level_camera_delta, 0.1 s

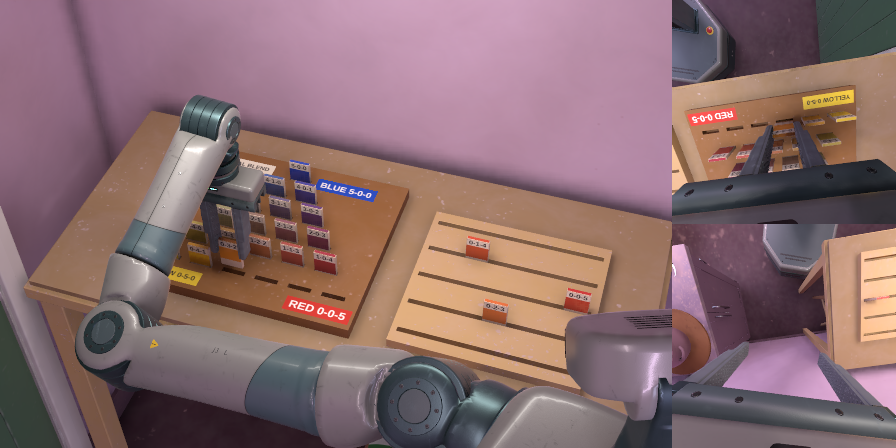R 643 1075 993, 0 100 0, -81 0 59, 128. L -212 1220 1121, 0 100 0, -94 0 34, 37. Base. Camera 1316, -2 72 69, 100 3 0

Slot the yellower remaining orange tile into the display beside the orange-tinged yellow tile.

R500500500 L499509500500500500491 B500500500
